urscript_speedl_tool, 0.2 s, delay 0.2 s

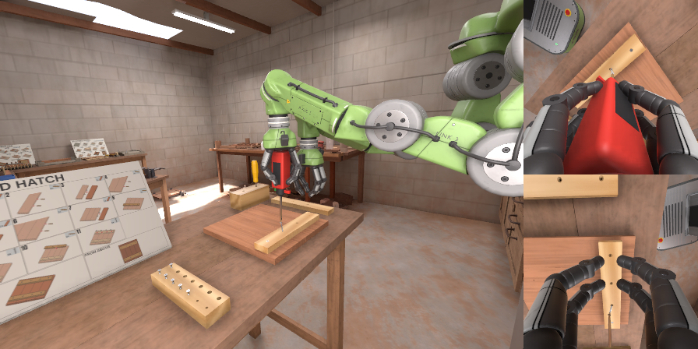R 151 239 789, 0 100 0, 75 0 -66, 15, tips 18 -16 146, 18 16 147, -18 16 147, -18 -16 147. L 47 165 674, 0 100 3, -100 0 -7, 18, tips 20 16 144, 18 -18 145, -18 -17 145, -18 18 145. Base. Camera 364, -1 21 98, 100 6 0

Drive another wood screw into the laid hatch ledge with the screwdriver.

speedl(in_tool([-0.002, -0.003, 0.002, 0.00, 0.00, 0.00]), a=5) # right
rq_move(224) # right
set_thumb([0.000, 0.000, 0.000]) # right
set_index([0.000, 0.000, 0.000]) # right
set_middle([0.000, 0.000, 0.000]) # right
set_ring([0.000, 0.000, 0.000]) # right
speedl(in_tool([-0.002, 0.004, -0.040, 0.00, 0.00, 0.00]), a=5) # left
rq_move(248) # left
set_thumb([0.000, 0.000, 0.000]) # left
set_index([0.000, 0.000, 0.000]) # left
set_middle([0.000, 0.000, 0.000]) # left
set_ring([0.000, 0.000, 0.000]) # left
set_base([0.000, 0.000, 0.00])
